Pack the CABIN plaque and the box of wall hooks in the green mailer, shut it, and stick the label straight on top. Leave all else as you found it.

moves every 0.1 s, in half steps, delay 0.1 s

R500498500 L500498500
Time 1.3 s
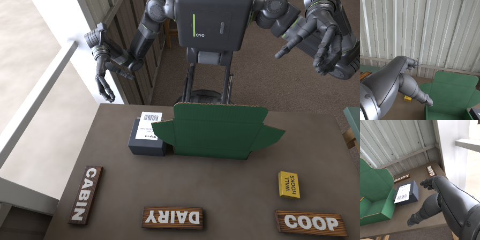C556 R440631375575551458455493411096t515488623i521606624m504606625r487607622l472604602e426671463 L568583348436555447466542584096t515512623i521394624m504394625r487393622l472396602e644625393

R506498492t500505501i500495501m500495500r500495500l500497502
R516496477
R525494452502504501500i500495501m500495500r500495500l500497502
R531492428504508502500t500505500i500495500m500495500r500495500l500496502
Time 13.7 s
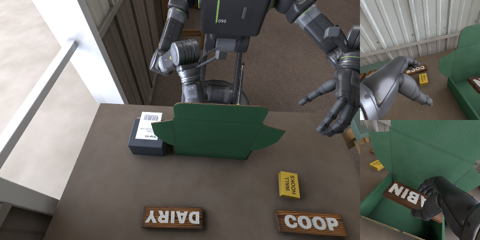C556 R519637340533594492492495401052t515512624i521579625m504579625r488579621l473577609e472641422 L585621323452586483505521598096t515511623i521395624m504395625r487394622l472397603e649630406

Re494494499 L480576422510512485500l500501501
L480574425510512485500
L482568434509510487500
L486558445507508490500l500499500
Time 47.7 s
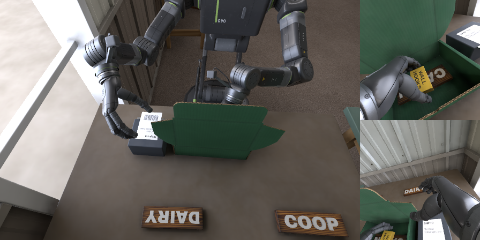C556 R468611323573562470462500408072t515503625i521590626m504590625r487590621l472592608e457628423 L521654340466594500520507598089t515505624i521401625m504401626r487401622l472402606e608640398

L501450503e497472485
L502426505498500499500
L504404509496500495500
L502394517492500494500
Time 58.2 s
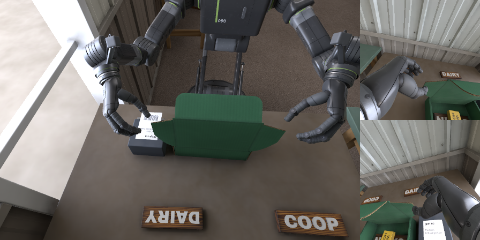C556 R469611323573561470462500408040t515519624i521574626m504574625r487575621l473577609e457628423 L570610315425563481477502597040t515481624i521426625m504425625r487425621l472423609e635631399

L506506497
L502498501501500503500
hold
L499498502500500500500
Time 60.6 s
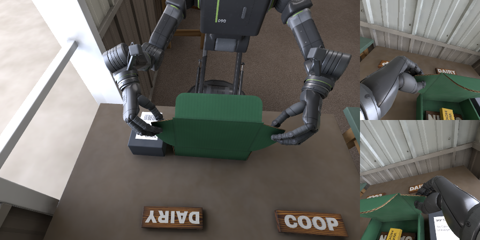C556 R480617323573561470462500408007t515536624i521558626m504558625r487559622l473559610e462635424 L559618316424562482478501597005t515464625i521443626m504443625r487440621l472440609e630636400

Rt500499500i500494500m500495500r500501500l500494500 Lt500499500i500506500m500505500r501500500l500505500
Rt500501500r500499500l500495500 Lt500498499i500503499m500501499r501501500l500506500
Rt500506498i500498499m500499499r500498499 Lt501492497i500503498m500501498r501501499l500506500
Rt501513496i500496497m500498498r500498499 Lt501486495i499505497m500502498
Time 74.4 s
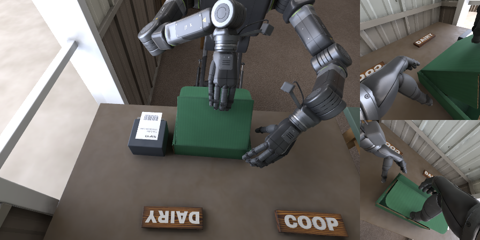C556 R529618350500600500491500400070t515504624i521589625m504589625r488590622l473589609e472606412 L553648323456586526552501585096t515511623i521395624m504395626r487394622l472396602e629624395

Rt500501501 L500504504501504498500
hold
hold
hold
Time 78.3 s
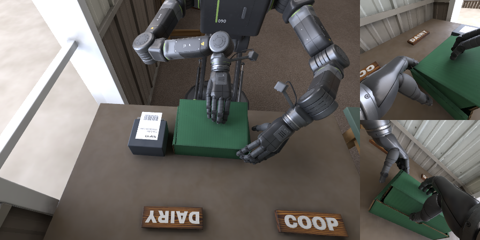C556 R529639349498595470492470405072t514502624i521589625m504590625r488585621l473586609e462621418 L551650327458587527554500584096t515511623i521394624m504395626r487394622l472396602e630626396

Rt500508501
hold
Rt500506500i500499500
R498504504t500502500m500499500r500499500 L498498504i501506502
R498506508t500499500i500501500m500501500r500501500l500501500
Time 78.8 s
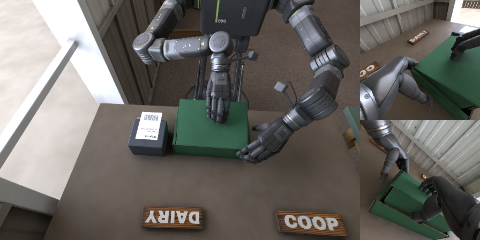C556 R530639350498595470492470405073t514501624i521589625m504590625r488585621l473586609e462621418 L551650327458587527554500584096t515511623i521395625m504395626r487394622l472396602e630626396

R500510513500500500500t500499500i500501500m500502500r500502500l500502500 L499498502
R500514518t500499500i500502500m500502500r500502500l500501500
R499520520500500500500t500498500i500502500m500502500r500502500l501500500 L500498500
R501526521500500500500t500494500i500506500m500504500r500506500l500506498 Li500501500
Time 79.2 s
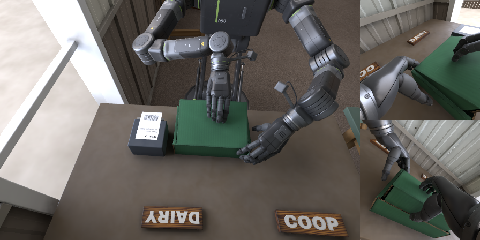C556 R530641352498595469492469405079t514500624i521593625m504595625r488589621l473587609e461623419 L551650327458587527555500584096t515511623i522399626m504395626r487394622l472396602e629625396

R501526516498500499500t501489499i500511500m500509500r500516500l499514495 L498498499
R500524513497500501500m500512500r500516500l499515494 Li499496499
R498524508m500510500 Li499495499
R498524504500502500500i500503499m500506501
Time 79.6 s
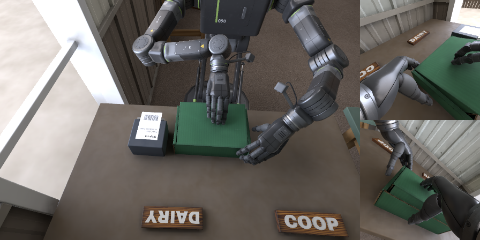C556 R530646355497594466492466406096t515489623i521606624m504608624r488605621l472602604e460626421 L551650327458587527555500584096t515511623i521396625m504395626r487394622l472396602e629625395

R499522502500502500500i500501499r500500501
R499520502500500500500i500499500m500500501r500499500
R499514502500500500500i500497501m500498501
R497510501500500500500i500495502m500496501
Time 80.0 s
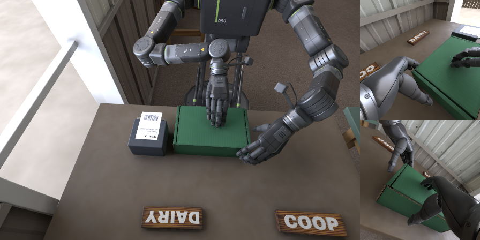C556 R530649355497593464492464407096t515489623i521607623m504611625r488605621l472603603e460628421 L551650326458587527555500584096t515511623i521397625m504395626r487394622l472396602e629625395

Ri500493502m500495501
R497508501t500501500i499492502m500494501
Ri499491502m500494500
Ri499491502
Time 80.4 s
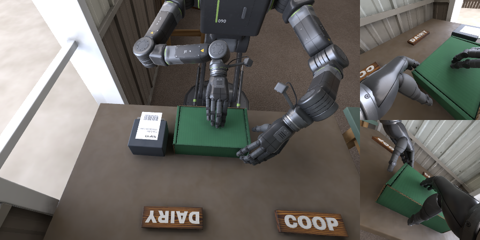C556 R530649354497593464492463407096t515490623i521604624m504608625r488605621l472603603e460628422 L551650326458587527555500584096t515511623i521397625m504395626r487394622l472396602e629625395

Ri499489503m500494501
Ri499488503m500494501e512534506
R500506504i500487503m500494501e524564515 Le501492498
Rm500495501e535578520
Re540576523
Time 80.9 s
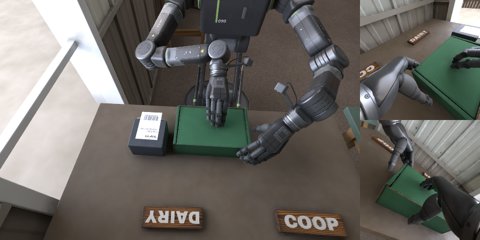C556 R530649354497593463492463407096t515490623i521601625m504606625r488605621l472603603e463638424 L551650326458587527555500584096t515511623i521397625m504395626r487394622l472396602e630624395

Rm501495501e546574524
Re552572527
Re556568527
Re542546519
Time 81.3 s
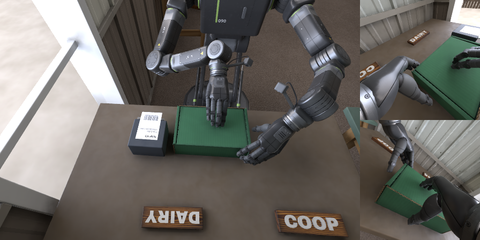C556 R530649354497593463492463407096t515490623i521600626m504605625r488605621l472603603e473652429 L551650326458587527555500584096t515511623i521397625m504395626r487394622l472396602e630624395

hold
hold
R498508504
hold
Ri499489502
Rm500495500
hold
hold
Rm499496501
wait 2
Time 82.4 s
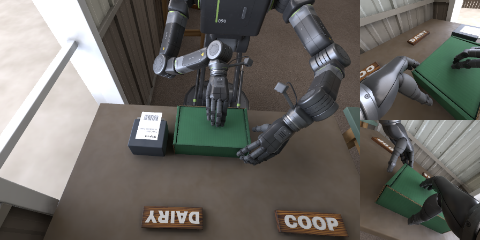C556 R530649354497593463492463407096t515490623i521600626m504604625r488605621l472603603e475655430 L551650326458587527555500584096t515511623i521397625m504395626r487394622l472396602e630624395

Rm500497501
Ri500490502
hold
hold
hold
Ri500490502
Rm499498500
hold
hold
hold
Ri501490502m500498501
hold
Rm500499501
hold
Ri500490502
hold
hold
hold
Rm500499500
hold
hold
hold
Ri499490502m499500500
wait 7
Rm501500500
Ri500490502
hold
R498504504t500509501i500492501m500495500r500494500l500496502 L500494500
R497496505t500515501i500489500m500489500r500488500l500492504 L499484497
R490484511502500501500t500515501m500488500r500487500l500492504 L497468494498500499500
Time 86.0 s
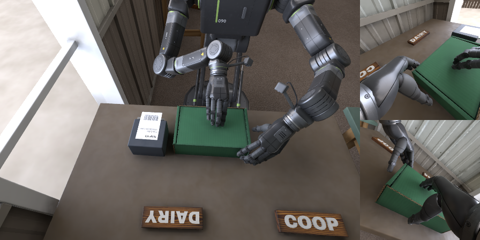C556 R530648355497593464492464407087t515497624i521598626m504601625r488599621l472599605e476654430 L551649326458587527555500584096t515511623i521397625m504395626r487394622l472396602e629624395

R475470523497500501500t500513500i500489500m500488500r500487500l500493503 L495454493499500497500
R451462533490498502500t500513500i500490500m500488500r500487500l500491503 L492444498497498492500
R428464544483498502500t500514500i500490500m500488500r500487500l500490502 L485440512494498486500
R409474545478498502500t500512500i500490500m500488500r500488500l500488501 L481446524491498478500
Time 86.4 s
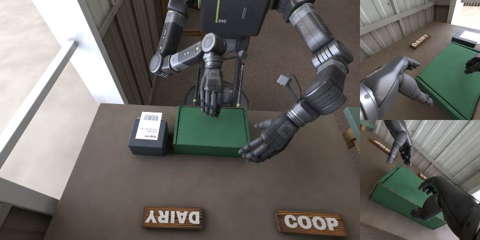C556 R519641362496590456493456411051t515516624i521582626m504583625r488581621l472586609e467655434 L549637326464590524554499584096t515511623i521397625m504395626r487394622l472396602e627617393

R400480541476498503500t500503500i500489500m500488500r500494500l500487500 L481458528491496470500
R395486529475498505500t500502500i500495500m500495500r500495500e394498592 L485474528488496467500
R394494517473496504500t500502500i500495500m500495500r500496500e397490604 L490490524486496466500
R394502508473496504500t500502500m499500500r500497500e405486613 L495498518488496467500
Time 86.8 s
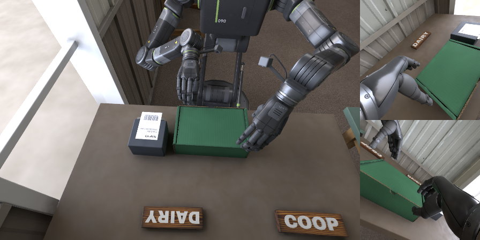C556 R497639366495580440497440420039t515520624i521574626m504575625r488574621l472576609e447655453 L547633331486598515550494586096t515511623i521397625m504395626r487394622l472396602e625609392

R395512498473496504500t500506499i500495499m500498500e421482612 L497502514489496469500
R399516491473498504500t500500499i500499500e439480606 L497500510491496475500
R406522485476498503500t499500500m500498500 L499500506495498484500
R421522486480498503500t500498500
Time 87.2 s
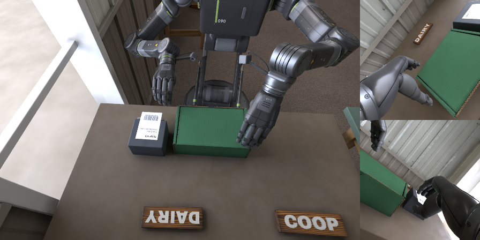C556 R478642364494569428500428431036t515522624i521572626m504574625r488573621l472575609e433651475 L547634332500600509547492588096t515511623i521397625m504395626r487394622l472396602e622606391

R439522487485498503500
R458516490488498501500 L502498501500500500500
R474510493493500501500
R485504499
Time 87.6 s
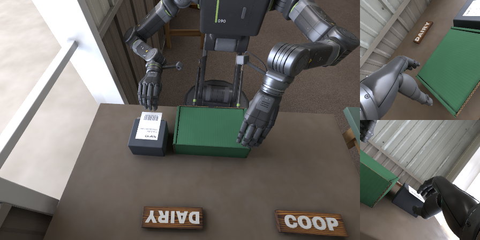C556 R467646362494562422502422437036t515521624i521572626m504573625r488573621l472575609e432651482 L547634332501600510547491588096t515511623i521397625m504395626r487394622l472396602e622605391

R497500501497500501500
R502498501
hold
hold
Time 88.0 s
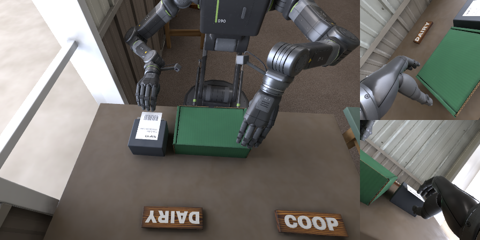C556 R467646362494562422502421438036t515521624i521572626m504573625r488573621l472575609e433652483 L547634332501600510547491588096t515511623i521397625m504395626r487394622l472396602e621605391

hold
hold
R504496502 L505498503
hold
R504496500
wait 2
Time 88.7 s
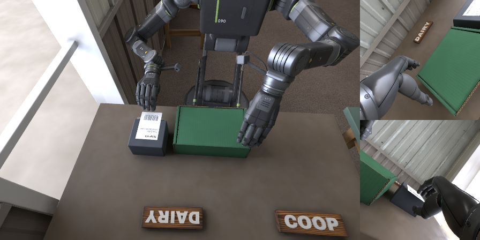C556 R468646362494562422502421438036t515521624i521572626m504573625r488573621l472575609e433652482 L548634332501600510547491588096t515511623i521397625m504395626r487394622l472396602e622605391

R501496498t500501501i500496500m500498500r500498500l500497500 L499498502t500494501i500501500m500501499r500502500l500502501
R501496494t500507501i500493500m500495500r500496500l500495500 L499500502t500488501i500507500m500507499r500507500l500506503
R500498487t500506500r500496500l500495500 L496500503t500485501i500510500m500511500r500511500l500508504
R501498480t500506500i500494500m500495500r500496500l500495500 L495502502t500487500m500513500r500511499
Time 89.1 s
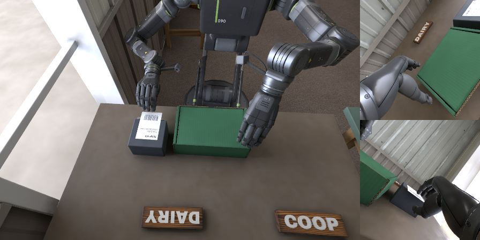C556 R467646361494562422502422438029t515524625i521567626m504570625r488570621l472572609e433652481 L547634332501600510547491588087t515503624i521402626m504399625r487398622l472400604e621606391

R500496478t500505500m500495500r500496500l500495500 L493502501499500502500t500489500i500509499m500513500r500511500l500505502
R500496478t500502500m500499500r500495500 L493502501t500487500i500511500m500512500r500511500l500507503
R500496482500502500500t500507498i500496498m500498499 L495500502t500485500i500512500m500512500r500512500l500512503
R501496489t500501499i500499499m500499500l500499500 Lt500487500i500512500m500512500r500512500l500516502
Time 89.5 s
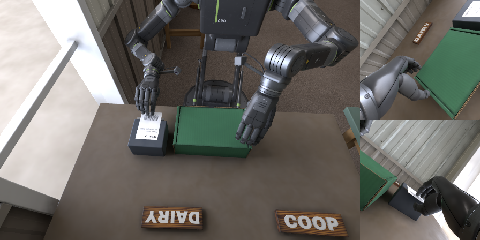C556 R467646356494562422502422438020t515529625i521563626m504566625r488565621l472567609e435653477 L545635332500600509547492588058t515488625i521415625m504415625r487412622l472408608e620606390

R502498496i500501500m500498500 L501500503t500490500i500512500m500512500r500512500
Rt500498501 Lt500491500i500512500m500512500r500512500l500510499
Lt500491500i500512500m500512500r500512500l500510500
Lt500490500i500512500m500512500r500513500l500512500
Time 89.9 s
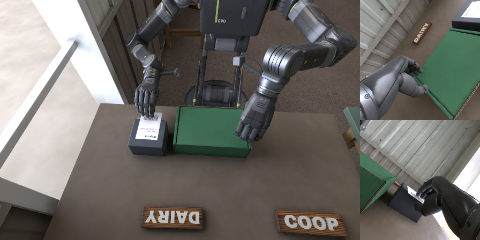C556 R467646355493562422501422438018t515530624i521563625m504564625r488564621l473566609e435653476 L545635332500600509547492588027t515473625i521431625m504431625r487429622l472426609e620606390

Lt500499499i500502500m500501500r500508500
Lt500494498i500504499m500501499r500507500l500508500
Lt500498500i500504500m500503500l500503500
Lt500497500i500503500m500502500l500503500
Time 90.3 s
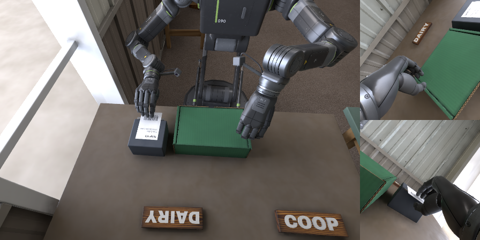C556 R467646355493562422501422438018t515530624i521563625m504564625r488564621l473566609e435653476 L545635332500600509547492588017t515468623i521437625m504435625r487438622l472436609e620606390

Lt500494499i500504499m500503500
Lt500499500i500501500m500502500
Rt500504500i500496500m500497500r500497500l500496500 Lt500497500i500503500m500501500
Rt500505500i500495500m500495500r500496500l500495500 Lt500502501i500500501m500502500
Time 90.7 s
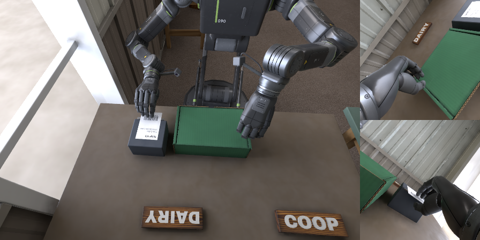C556 R467646355493562422501422438018t515530624i521563625m504564625r488564621l473566609e435653476 L545635332500600509547492588009t515464623i521441625m504439625r487440622l472438609e620606390

Rt500505500i500494500r500496500l500495500 Lt500498500i500501500
Rt500505500i500494500m500495500r500496500l500495500 Lt500502500i500499500
Rt500504500i500499500m500495500r500496500l500495500
Rt500504500m500495500r500496500l500495500
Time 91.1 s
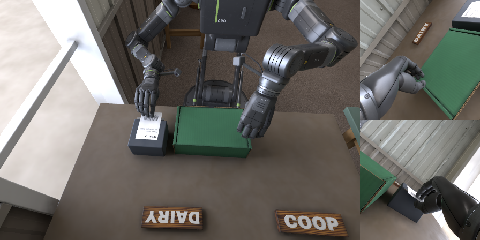C556 R467646355493562422501421438006t515536625i521558626m504557625r488558621l473559609e435653476 L545635332500600509547492588009t515465624i521441625m504441625r487440622l472438609e620606390

Rt500505500m501500500r500496500l500495500
Rt500502499i500497499m500499499r500495500l500495500
Rt500506498i500495499m500497499r500495500 L502498501
Rt500506498
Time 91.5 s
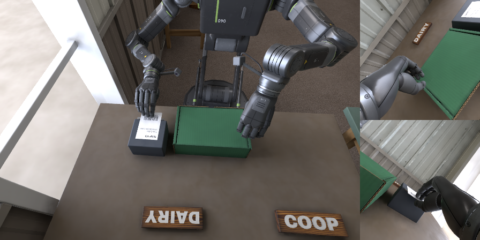C556 R467646355493562422501421438005t515537625i521558626m504558626r488554621l472554609e435653476 L545635332500600509547492588010t515466624i521441625m504441625r487440622l472438609e620606390

R502498501t500506498
R502494501m500497499r500499500
R500486500
R502474501
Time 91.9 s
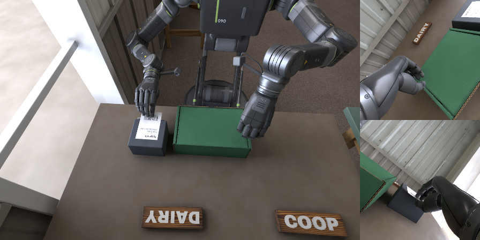C556 R467645355493562422501421438002t515539624i521557626m504556626r488552622l473552609e434653476 L545635332500600509547492588010t515466624i521441625m504441625r487440622l472438609e620606390

R502460501i500496498r500498499e484474487
R503442504e480464483
R509430505i500497499r500499500e481464476
R522422500e490468463
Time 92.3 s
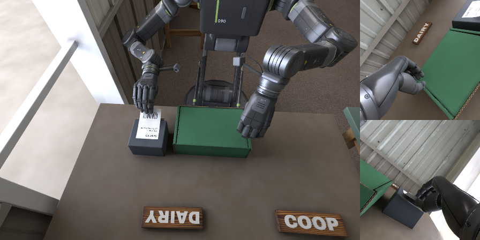C556 R467634355493562422501422438000t515541623i521554624m504555625r488550621l473552609e431647472 L545635332500600509547492588010t515466624i521441625m504441625r487440622l472438609e620606390

R541422494e503478447
R568434490
R591454489m500499499
R607472485500498500500
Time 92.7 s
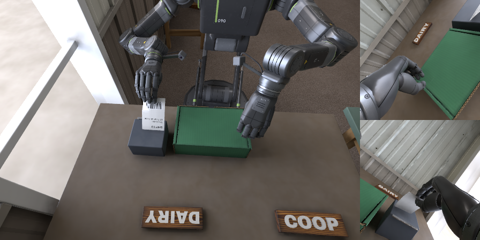C556 R477622353493562422501422438000t515541623i521554625m504555625r488550622l473552609e435645459 L545635332500600509547492588010t515466624i521441625m504441625r487440622l472438609e620606390

R609486485
R612498484497498501500e576526427
R612506484e580524433
R605510484t501502500e580522445
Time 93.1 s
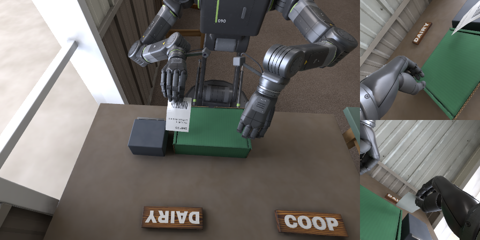C556 R500620349494561421502421439000t515541623i521554625m504555625r488550622l473552609e451651443 L545635332500600509547492588010t515466624i521441625m504441625r487440622l472438609e620606390

R594510488e578518455
R576508492m500499500
R556512495
R536518501m500498499l500499500
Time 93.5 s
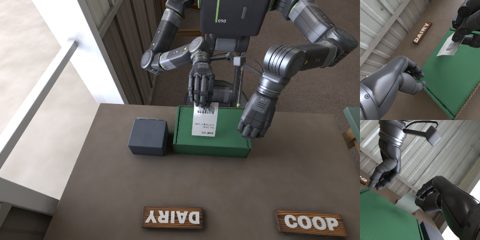C556 R519623346494561421502421439000t515541624i521554625m504555625r488550622l473552609e464654435 L545635332500600509547492588010t515466624i521441625m504441625r487440622l472438609e620606390

R519526507497498501500
R507530517493498501500
R501534523491500500500i500497499
R501536525489500499500
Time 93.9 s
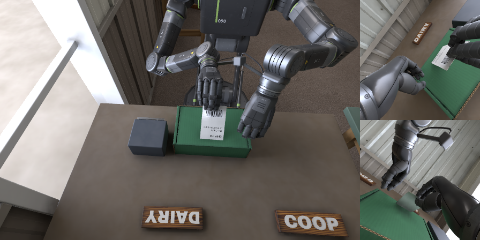C556 R522629347494559419503419441000t516541624i521554625m504554624r488550622l473551609e465659440 L545635332500600509547492588010t515466624i521441625m504441625r487440622l472438609e620606390

R502532522488500501500t500503499e491524534
R501524516
R501516512496500500500
hold
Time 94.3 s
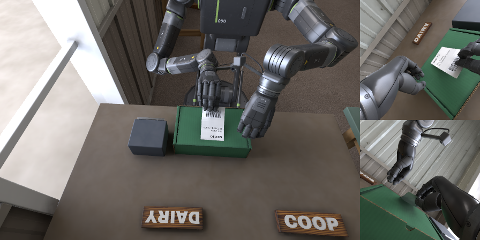C556 R522635351494554416503416446000t515541624i521554625m504554624r488550622l473551609e464663446 L545635332500600509547492588010t515466624i521441625m504441625r487440622l472438609e620606390

hold
hold
hold
hold
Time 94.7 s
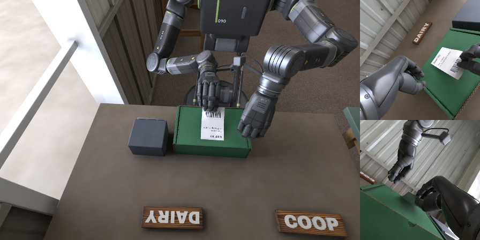C556 R522635351494553415503415447000t515541624i521554625m504554624r488550622l473551609e464664446 L545635332500600509547492588010t515466624i521441625m504441625r487440622l472438609e620606390

hold
R497498501
hold
hold
hold
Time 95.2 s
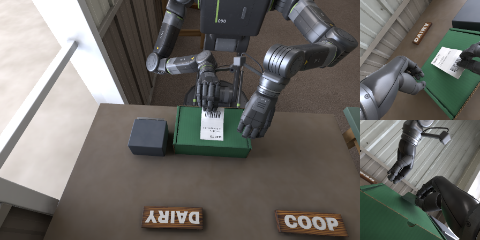C556 R522635351494553415503415447000t515541624i521554625m504554624r488550622l473551609e464664446 L545635332500600509547492588010t515466624i521441625m504441625r487440622l472438609e620606390

L489498503
R498498504 L476498503
R497498505 L457500505
R497500505 L441500505
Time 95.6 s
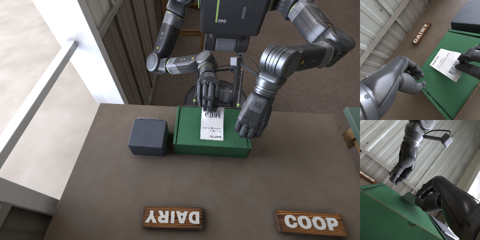C556 R522636352494553415503415447000t515541624i521554625m504554624r488550622l473551609e464664446 L540635332500600509547492588010t515466624i521441625m504441625r487440622l472438609e616606390

R499504506497500501500 L434500506e442486495
R499506506 L434502506
R501508507497500501500 L440506507
R501510507496500500500 L447510506502500501500
